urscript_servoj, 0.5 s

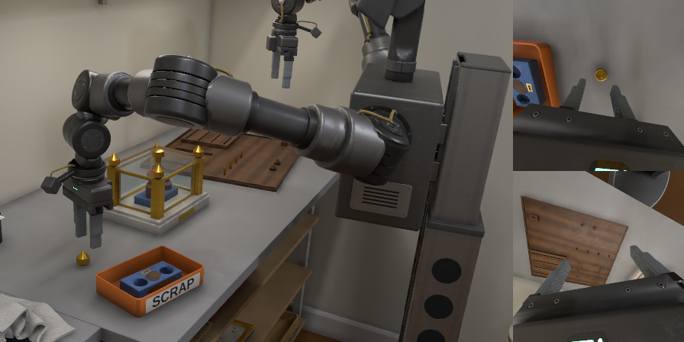R joints 156 41 -119 128 -75 48 143, 366 -285 1083, 0 0 -100, -46 89 0, 110. L joints 113 37 -125 83 -72 21 12, 585 374 861, 0 0 -100, 85 -53 0, 46. Torso joints 604. Base. Camera 40 1338 1423, 21 -91 -35, -96 -25 8
servoj([2.7195, 0.7153, -2.0811, 2.2338, -1.3077, 0.8343, 2.5004]) # right
rq_move(0) # right
servoj([1.9786, 0.6468, -2.1801, 1.4491, -1.2539, 0.3639, 0.2048]) # left
rq_move(148) # left
set_torso([0.604])
set_base([0.000, 0.000, 0.0000])

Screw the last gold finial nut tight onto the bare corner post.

servoj([1.9582, 0.6590, -2.1737, 1.4302, -1.2492, 0.3466, 0.2692]) # left
set_base([0.000, 0.000, 0.0004])
